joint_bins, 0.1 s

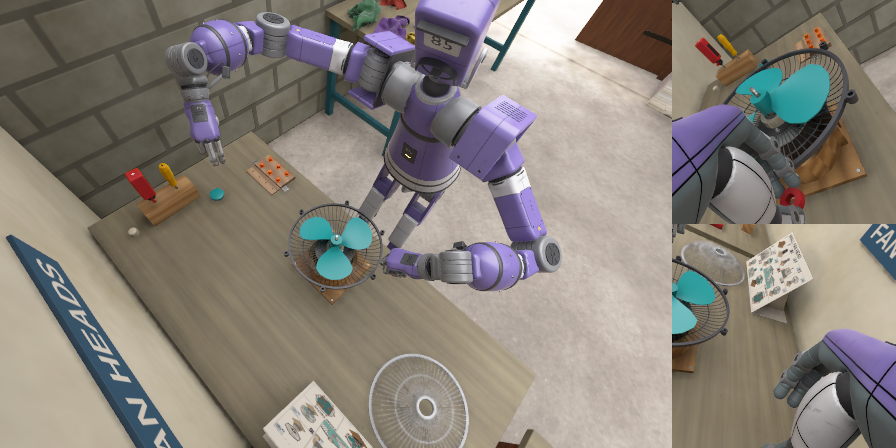R joints 119 63 -92 77 120 -75 -46, 517 -319 378, 0 0 -100, 50 86 0, 42, tips 15 18 124, 23 75 125, 6 75 125, -10 40 66. L joints 29 59 -10 123 90 -81 -40, 351 217 210, 0 0 -100, -23 97 0, 15, tips 15 -29 125, 24 -60 126, 6 -60 126, -10 -40 62. Torso joints 502. Base. Camera 757 287 1040, -41 -30 -86, -70 71 8

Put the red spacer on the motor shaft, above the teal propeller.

128 128 128 128 128 128 128 112 128 128 128 128 128 128 128 128 128 128 128 128 144 117 115 130 120 123 142 1 128 128 128 128 128 128 128 128 128 128 128 128 128 128 128 128
